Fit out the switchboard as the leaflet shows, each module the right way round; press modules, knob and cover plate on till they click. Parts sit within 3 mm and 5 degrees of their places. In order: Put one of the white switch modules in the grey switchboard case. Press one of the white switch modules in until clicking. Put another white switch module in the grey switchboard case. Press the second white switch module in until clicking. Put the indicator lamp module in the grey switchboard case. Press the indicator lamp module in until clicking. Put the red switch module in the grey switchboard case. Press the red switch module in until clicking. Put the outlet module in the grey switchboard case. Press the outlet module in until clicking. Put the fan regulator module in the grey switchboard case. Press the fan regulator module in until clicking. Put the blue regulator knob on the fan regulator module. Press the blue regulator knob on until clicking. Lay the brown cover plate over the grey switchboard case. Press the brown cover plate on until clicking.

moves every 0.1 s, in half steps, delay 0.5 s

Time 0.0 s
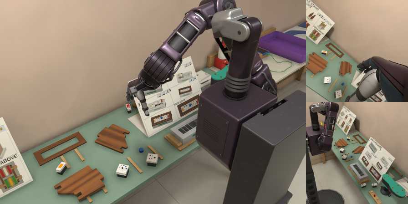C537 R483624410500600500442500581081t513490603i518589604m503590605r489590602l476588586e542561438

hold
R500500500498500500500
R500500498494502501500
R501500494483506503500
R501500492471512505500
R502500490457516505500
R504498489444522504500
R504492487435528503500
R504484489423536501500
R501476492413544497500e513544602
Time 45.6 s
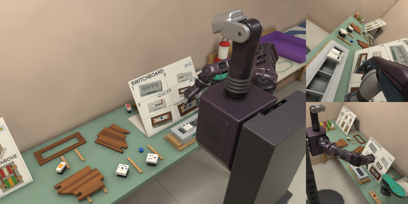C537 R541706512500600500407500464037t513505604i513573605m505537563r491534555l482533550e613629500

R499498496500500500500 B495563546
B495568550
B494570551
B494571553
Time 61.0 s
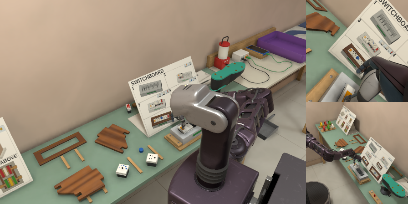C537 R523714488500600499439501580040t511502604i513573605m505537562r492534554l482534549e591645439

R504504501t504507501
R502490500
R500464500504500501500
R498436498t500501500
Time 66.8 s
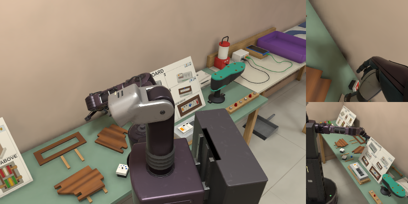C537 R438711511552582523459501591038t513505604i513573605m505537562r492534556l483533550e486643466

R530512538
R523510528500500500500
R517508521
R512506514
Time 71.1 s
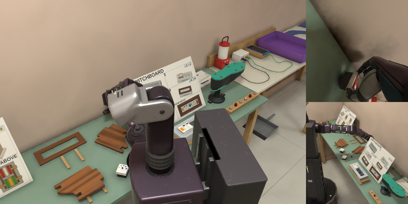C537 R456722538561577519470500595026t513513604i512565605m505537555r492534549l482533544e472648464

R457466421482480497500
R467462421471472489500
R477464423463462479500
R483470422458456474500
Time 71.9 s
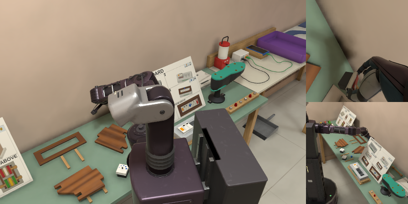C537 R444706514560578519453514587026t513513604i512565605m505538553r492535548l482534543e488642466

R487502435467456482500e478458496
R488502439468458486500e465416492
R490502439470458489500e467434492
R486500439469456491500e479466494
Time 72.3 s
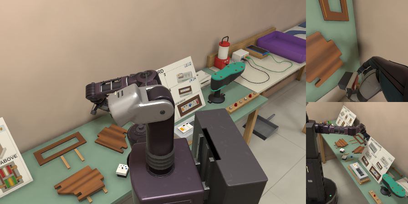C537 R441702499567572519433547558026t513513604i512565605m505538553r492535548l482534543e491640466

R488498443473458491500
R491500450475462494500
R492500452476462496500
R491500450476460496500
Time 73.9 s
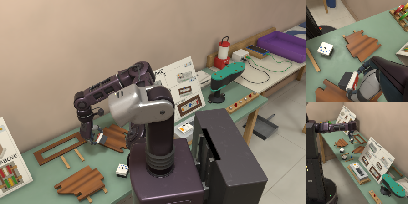C537 R432703455540583539456555429026t512513604i512565605m505538553r492535547l482535543e484630465

R493500422465440524500
R495500422465440526500
R497500424467442529500
R499500425466446531500
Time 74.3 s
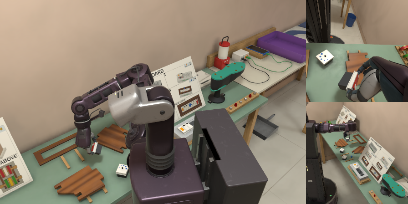C537 R429702440516594532487534407026t512513604i512565605m505538553r492535547l482535543e482632466

R501500425466448533500
R503502427465450535500
R504502432465450535500
R505504436468454533500
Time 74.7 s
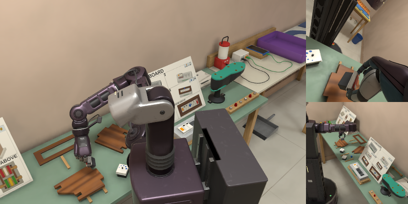C537 R427702421487599505531509405026t512513604i512565605m505538553r492535547l482535542e480636466

R502502452475464528500
R502502468484476520500
R501500484492488511500
hold
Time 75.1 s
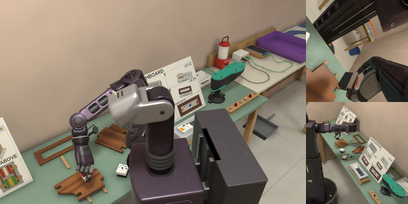C537 R427702407470593477559499420026t512513604i512565605m505538553r492535547l482535542e476639465

hold
hold
hold
hold
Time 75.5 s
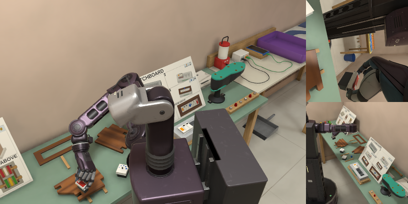C537 R427703396462579452579500438026t512513604i512565605m505538553r492535547l482535542e473642465

R500500500
hold
hold
R500500498
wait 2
B497498499
R500500498 B491494497
R502500500500498500500 B484490495
B477486493
B471483491
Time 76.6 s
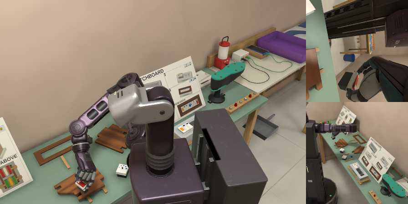C537 R427703396462578450580500440026t512513604i512565605m505538553r492535547l482535542e473642465

B465479489
B459475488
B455472487
B450470485
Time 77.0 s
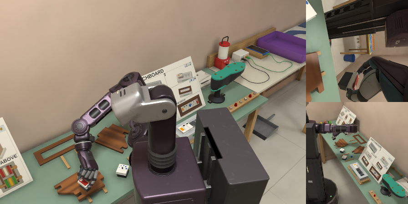C537 R430703399462578450580500440026t512513604i512565605m505538553r492535547l482535542e477642468

B445468483
B443466482
R503498496 B440464482
B438463481
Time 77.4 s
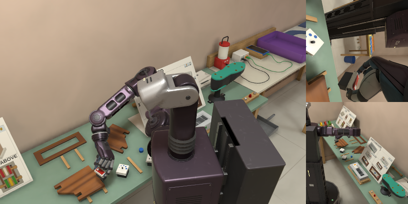C537 R444703412461578451578500437026t512513604i512565605m505538553r492535547l482535542e493642479

B436462481
B437463481
B437463481
B438463481
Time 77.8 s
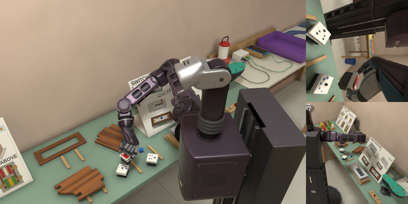C537 R468703431458578453575500434026t512513604i512565605m505538553r492535547l482535542e519642496

B439463481
B442465482
B445467483
B450470485
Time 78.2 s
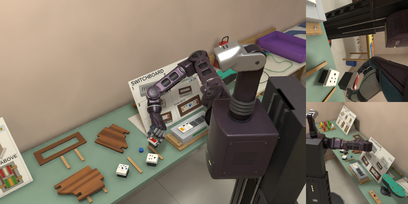C537 R497703453456578456571500430026t512513604i512565605m505538553r492535547l482535542e552642515

B454473486
B459475487
B464478489
B470482491
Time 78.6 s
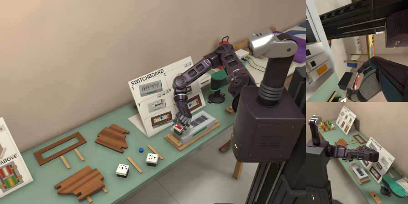C537 R526703472453578458567500426026t512513604i512565605m505538553r492535547l482535542e584642531

B476486493
B483490495
B489493497
hold
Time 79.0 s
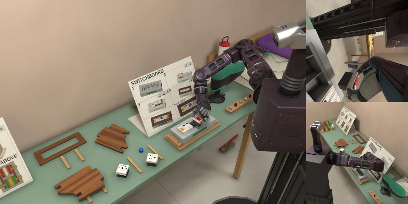C537 R549703486452578460564500423026t512513604i512565605m505538553r492535547l482535542e610642542

hold
hold
hold
hold
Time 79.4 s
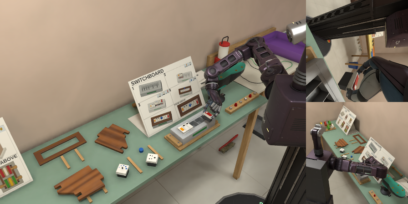C537 R562703493451578461562500422026t512513604i512565605m505538553r492535547l482535542e624642548

hold
hold
R498500500
R496504511
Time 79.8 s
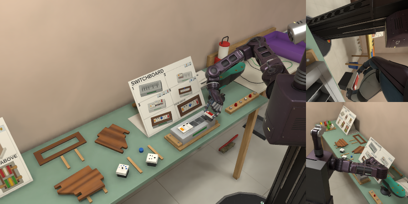C537 R563703493451578461562500422026t512513604i512565605m505538553r492535547l482535542e625642548

R494508525
R490514543498502500500
R488518555
R490518547
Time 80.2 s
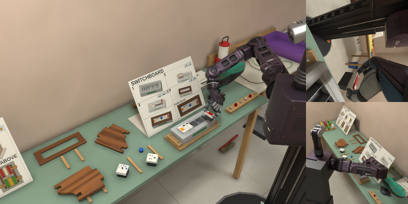C537 R563703493451578461562500422026t512513604i512565605m505538553r492535547l482535542e625642548

R494514532500502500500
R498506512
hold
hold
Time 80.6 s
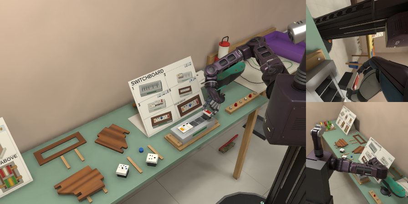C537 R561705500451578461561499421026t512513604i512565605m505538553r492535547l482535542e625643548

R498504500502498500500
R496508499
R498516500
R500522498500500498500
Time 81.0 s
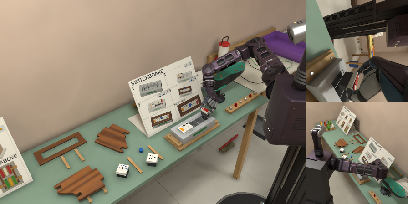C537 R560707506450577461561499421026t512513604i512565605m505538553r492535547l482535542e624643548

R500524498
R498520498
R500512498
R500504498
hold
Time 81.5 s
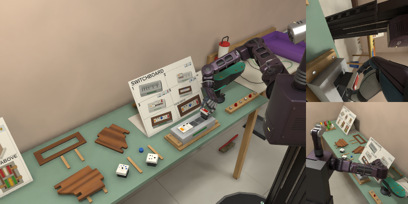C537 R560709506450578461561500421026t512513604i512565605m505538553r492535547l482535542e623644548

hold
R500510498
R500520498
R500518498
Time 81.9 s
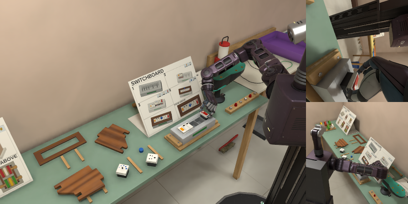C537 R560713506451578461561499421026t512513604i512565605m505538553r492535547l482535542e622646548

R498512498t502509499i502490499
R498508498t501503500i501497500
Rt500499500i500501500
Rt501497500i500503500
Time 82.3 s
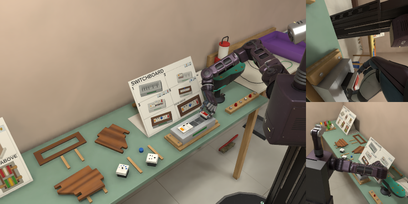C537 R560714506451578461561499421026t511513604i512565605m505538553r492535547l482535542e622646548

R498504498500500500500t501495500i500505500
R498504498t503494500i501506500m500499504r500500503l500499503
Rt503495501m500500505r500499503
Rt502498501m500500505r500498506l501498505
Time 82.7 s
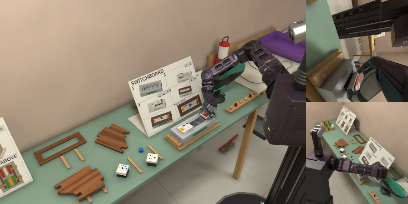C537 R560716506451578461561499421027t510512604i512566605m505538553r492535547l482535542e621647548

Rt501500500i501500500m500500505r500500504l500499502
Rt500502500i500499500m500499504r500500503
Rm500499503r500500502l500500501
hold
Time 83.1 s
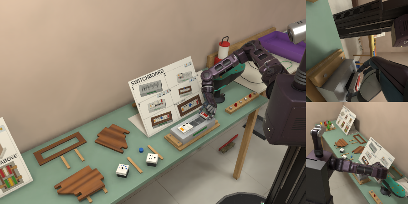C537 R560717506451578461561499421035t511507604i512572605m505537555r492535548l482534544e621647548

Rm500500501r500500502
R500498498502500498500l500500501
R498490498508500489500l500500501
R497480495516500480500l501500502
R497474495519500475500
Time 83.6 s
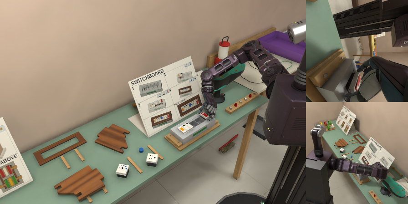C537 R560717506451578461561499421036t512506604i513572605m505537561r492534553l481533547e621647548

R497474493521500471500
R500482488523500472500
R503488480523500472500
R508492477523500472500
R510496475524500470500
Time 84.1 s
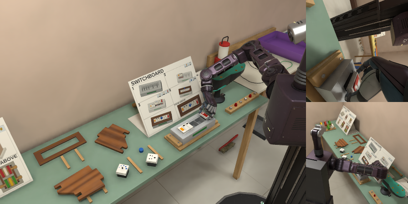C537 R560716506455582464561499421035t512507604i512572605m505536562r492534555l482533549e620647548

R511502473523500472500
R509508473521500473500e449504491
R507514481516500480500e457496492
R504520490510500488500e472496495
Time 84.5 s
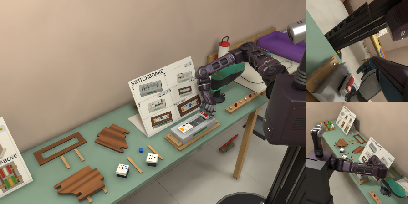C537 R561711505474594480561500421035t512507604i512572605m505537562r492534555l483533550e615649548

R505524495e486500498
R503528496
R500528500t501505501
Rt501506501
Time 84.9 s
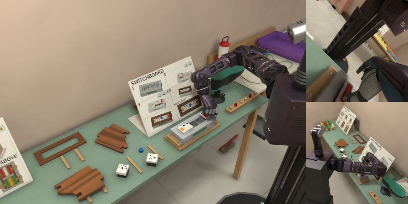C537 R563712500494600496561500421035t512507604i512572605m505537562r492534555l483533550e606653547

R500514500t501507501
hold
R500512500t502506501i500502501
R500502500
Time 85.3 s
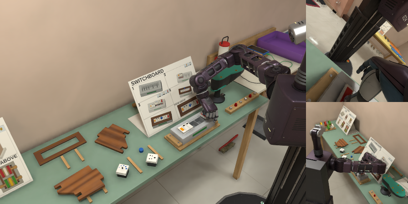C537 R564714499499600502561502421040t512502604i512572605m505537562r492534555l483533550e602652546

R498490498495502495500t502506501i500501500
R488474490494512497500t502506500e498484502
R474464477496526499500t500501500
R456472464498544500500t499497500
R438486450500560500500t499496500
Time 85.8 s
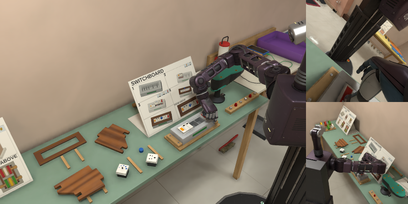C537 R564715499498600502561503421038t512503604i512572605m505537562r492534555l483533550e602652546

R427494444500568500500
R423498442500572500500
R425500442500574502500
R423500442500576502500
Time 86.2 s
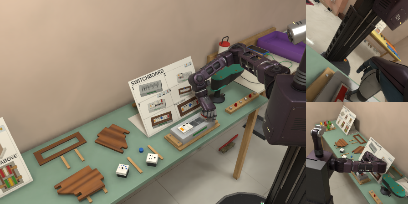C537 R561711497500600500554501416033t513509605i512573605m505537562r492534555l483533550e601650546

R425498442500574502500
R421500441500576502500
R423500440499576504500
R423498440499574504500
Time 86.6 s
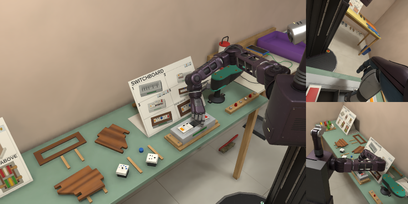C537 R547709487501600501511501401037t513506605i512573605m505537562r492534555l483533550e595651544

R423498440500574502500
R423498442500574502500
R421498441499576504500
R421500441501576504500e424524422
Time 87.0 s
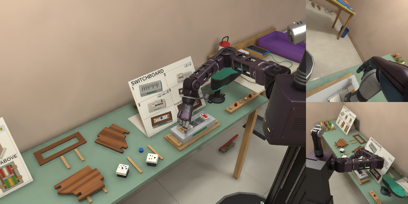C537 R531709475502600501458502409037t513505605i512573605m505537562r492534555l483533550e586652540

R425506442502574502500e423514409
R425512442502572502500e428516400
R434526448502564502500e438512400
R448538458502552502500e453506410
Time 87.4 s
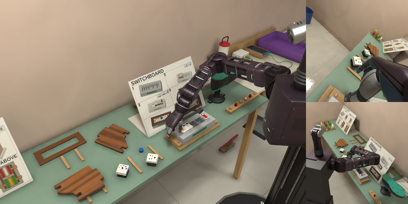C537 R515709463502600500418502442037t512505605i512573605m505537562r492534555l483533550e572655531

R470536476502534502500e470502438
R486528487502516502500e486500467
R497516495e494500487
hold
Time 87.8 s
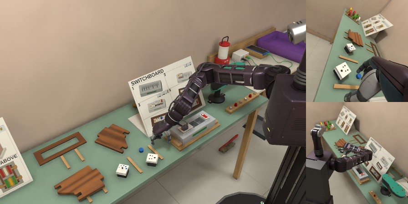C537 R499710452501600499400501492037t512505605i512573605m505537562r492534555l483533550e557659512

hold
hold
hold
hold
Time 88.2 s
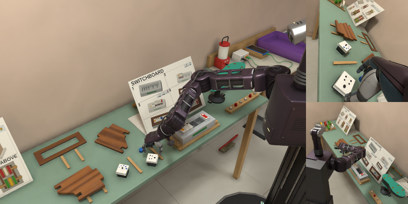C537 R491718446501600500402501518037t512505605i512573605m505537562r492534555l483533550e550660499

R502498498
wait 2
R502522498500502502500
R502542498t500504499i500494500
R502534498t500510499i500488500
R502512498t500510500i500488500
Rt500502500i500497500
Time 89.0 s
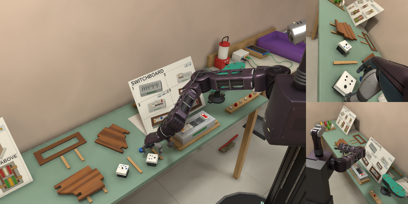C537 R491718446500600500402500518037t512505605i512573605m505537562r492534555l483533550e550660499

Rt500506499i501494499m500500499r500500499l500500499
Rt501510499i502490499m500500497r500500497l500500498
Rt501511499i502489499
Rt501513499i501487498m500500497l500500498
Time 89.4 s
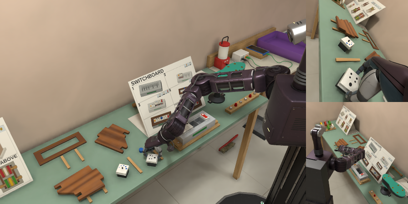C537 R491724446500600500402500519028t512511604i512566605m505537562r492534555l483533550e550663498

Rm500500497r500500498l501500498
Rt501513498r499500498
Rm500500497r499500498l500500498
R500498498
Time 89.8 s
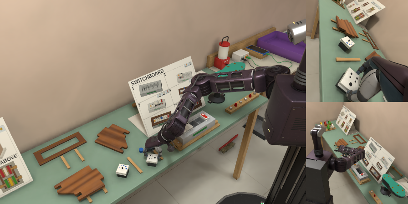C537 R492724446500600500402500519026t513512604i513565605m505537560r492534554l482533549e550664498

R500488498m500500498r500500498l500500498
R502474498m500500498r500501498
R508452503500496500500
R514434511500486500500e502448535
R528422523500468500500m500501499r500501498l500501499e515430564
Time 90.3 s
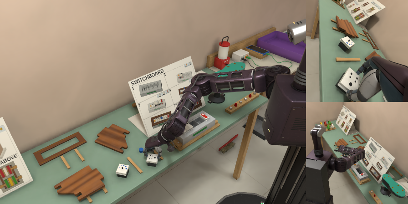C537 R492724446500600500402500519026t513512604i512565605m505537557r492534551l483533546e550664498

R544418536500450500500
R556426549500436500500
R562438554500430498500
R564460554500428498500
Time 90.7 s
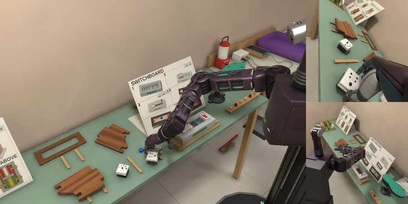C537 R492719446500600500402500518026t513512604i512565605m505537554r492535549l482533544e550661500

R564480552500426498500
R564492554500426498500
R565496556500426500500
R563498556500426500500
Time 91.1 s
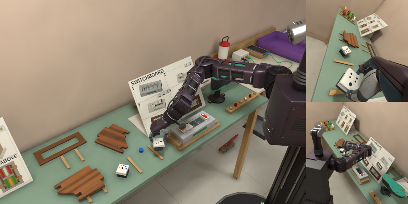C537 R500704453499600500401499486026t513512604i512565605m505538553r492536547l482534543e557648516

R563500556500426500500
R564500554498426498500
R564500554498426498500
R564498554498424500500e534506516
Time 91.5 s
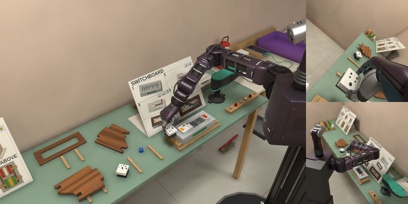C537 R513698465500600501421500438026t513512604i512565605m505538553r492536547l482534543e571643532

R562500554500426500500e526494513
R564504554500426498500e517496507
R564508554500426498500e515498507
R562522552500430498500e511492506
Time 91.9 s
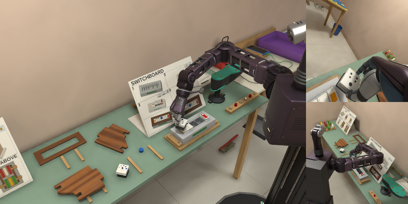C537 R526698477499600501462500407026t513512604i512565605m505538553r492536547l482534543e584644540

R555536546502436498500e504488503
R538536535502452498500e496490499
R524530523500470498500e492492499
R513518508500486498500
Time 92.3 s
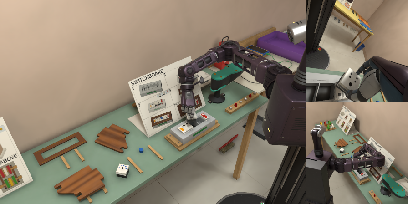C537 R539698488499600500514500401026t513512604i512565605m505538553r492536547l482534543e590644542

hold
R502500498
hold
hold
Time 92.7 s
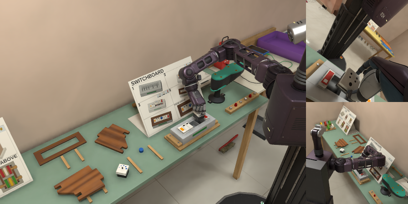C537 R549703497499600499552500415026t513512604i512565605m505538553r492536547l482534543e591642543

R500502498501496494500
R500508498502494490500
R498516498501494492500e479500492
R500522498e483500493
